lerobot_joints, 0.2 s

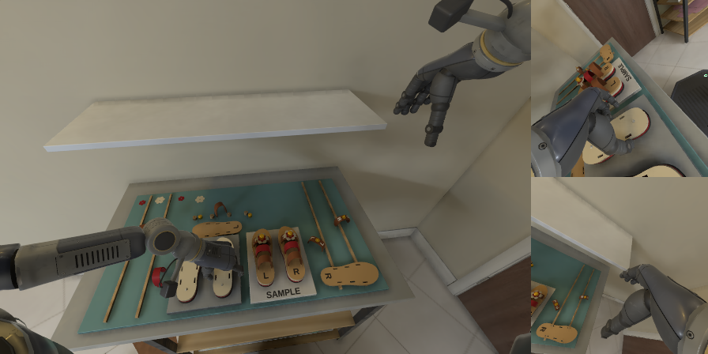R joints 47 99 -37 90 72 -115 34, 483 -256 481, 0 0 -100, 100 0 0, 96, tips 15 -12 123, 21 106 124, 4 106 125, -13 107 122, -28 104 102. L joints 64 79 -119 110 95 -37 -45, 353 132 59, 0 0 -100, -16 99 0, 47, tips 15 -4 123, 15 -89 124, 7 -44 74, -10 -40 66, -21 -39 59. Torso joints 602. Base. Camera 116 4 669, 73 4 -68, 5 -100 0
{"right_j1.pos": 46.7, "right_j2.pos": 99.1, "right_j3.pos": -36.6, "right_j4.pos": 90.0, "right_j5.pos": 71.9, "right_j6.pos": -115.1, "right_j7.pos": 33.6, "right_grip.pos": 100, "right_thumb_x.pos": 14.9, "right_thumb_y.pos": -12.0, "right_thumb_z.pos": 123.1, "right_index_x.pos": 21.1, "right_index_y.pos": 105.6, "right_index_z.pos": 124.2, "right_middle_x.pos": 3.9, "right_middle_y.pos": 106.3, "right_middle_z.pos": 125.3, "right_ring_x.pos": -12.5, "right_ring_y.pos": 106.7, "right_ring_z.pos": 121.6, "right_little_x.pos": -28.2, "right_little_y.pos": 104.4, "right_little_z.pos": 102.2, "left_j1.pos": 63.8, "left_j2.pos": 78.6, "left_j3.pos": -118.8, "left_j4.pos": 110.0, "left_j5.pos": 95.1, "left_j6.pos": -37.1, "left_j7.pos": -44.6, "left_grip.pos": 49, "left_thumb_x.pos": 15.2, "left_thumb_y.pos": -4.2, "left_thumb_z.pos": 123.3, "left_index_x.pos": 14.9, "left_index_y.pos": -89.2, "left_index_z.pos": 124.1, "left_middle_x.pos": 6.5, "left_middle_y.pos": -43.6, "left_middle_z.pos": 74.2, "left_ring_x.pos": -10.2, "left_ring_y.pos": -40.0, "left_ring_z.pos": 66.0, "left_little_x.pos": -21.2, "left_little_y.pos": -39.0, "left_little_z.pos": 59.5, "t1.pos": 602.2, "forward.pos": 0.0, "left.pos": 0.0, "turn_left.pos": 0.0}

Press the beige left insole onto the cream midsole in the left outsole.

{"right_j1.pos": 46.7, "right_j2.pos": 99.1, "right_j3.pos": -36.6, "right_j4.pos": 90.0, "right_j5.pos": 71.9, "right_j6.pos": -115.1, "right_j7.pos": 33.6, "right_grip.pos": 100, "right_thumb_x.pos": 14.9, "right_thumb_y.pos": -12.0, "right_thumb_z.pos": 123.1, "right_index_x.pos": 21.1, "right_index_y.pos": 105.6, "right_index_z.pos": 124.3, "right_middle_x.pos": 3.9, "right_middle_y.pos": 106.3, "right_middle_z.pos": 125.3, "right_ring_x.pos": -12.6, "right_ring_y.pos": 106.7, "right_ring_z.pos": 121.6, "right_little_x.pos": -28.2, "right_little_y.pos": 104.3, "right_little_z.pos": 102.2, "left_j1.pos": 63.8, "left_j2.pos": 78.8, "left_j3.pos": -118.5, "left_j4.pos": 110.1, "left_j5.pos": 95.3, "left_j6.pos": -37.3, "left_j7.pos": -44.6, "left_grip.pos": 49, "left_thumb_x.pos": 15.3, "left_thumb_y.pos": -5.0, "left_thumb_z.pos": 123.3, "left_index_x.pos": 14.9, "left_index_y.pos": -88.3, "left_index_z.pos": 123.9, "left_middle_x.pos": 6.5, "left_middle_y.pos": -43.6, "left_middle_z.pos": 74.3, "left_ring_x.pos": -10.3, "left_ring_y.pos": -39.9, "left_ring_z.pos": 66.0, "left_little_x.pos": -20.8, "left_little_y.pos": -38.9, "left_little_z.pos": 59.4, "t1.pos": 602.2, "forward.pos": 0.0, "left.pos": 0.0, "turn_left.pos": 0.0}
